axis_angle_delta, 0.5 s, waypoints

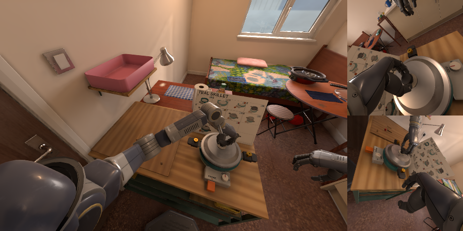R 432 -426 192, 0 0 -100, 53 85 1, 39, tips 15 20 124, 24 74 126, 6 74 125, -10 40 66, -21 38 60. L 520 -129 142, 0 1 -100, -31 95 1, 30, tips 16 -23 124, 24 -68 125, 7 -68 125, -10 -43 56, -22 -41 51. Base. Camera 112 22 674, 69 21 -69, 30 -96 0

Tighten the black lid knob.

right position: 0.0 0.0 0.0; gripper: 3.9; thumb: 0.0 0.0 0.0; index: 0.0 0.0 0.0; middle: 0.0 0.0 0.0; ring: 0.0 0.0 0.0; little: 0.0 0.0 -0.1
left position: 0.1 -0.1 -0.1; rotation: -0.01 0.01 -1.00 50.4; gripper: 1.5; thumb: 0.0 -2.0 -0.5; index: -0.2 0.9 -0.2; middle: -0.1 0.9 -0.3; ring: 0.0 0.1 0.0; little: 0.1 0.1 0.1
base: 0.0 0.0 0.0
